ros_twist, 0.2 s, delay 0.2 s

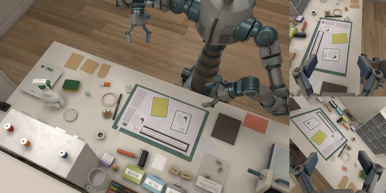R 380 -273 355, 63 41 -66, 75 -52 40, 96. L 424 120 263, 22 -70 -68, -96 -29 -2, 96. Base. Camera 1023 215 1298, -38 -28 -88, -54 84 -4

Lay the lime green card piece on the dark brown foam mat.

right_twist: {linear: {x: -0.002, y: -0.012, z: -0.004}, angular: {x: 0.01, y: 0.00, z: 0.00}}
right_gripper: {position: 0.096}
left_twist: {linear: {x: -0.002, y: -0.011, z: 0.004}, angular: {x: 0.01, y: 0.00, z: 0.00}}
left_gripper: {position: 0.096}
cmd_vel: {linear: {x: -0.073, y: -0.197}, angular: {z: 0.03}}
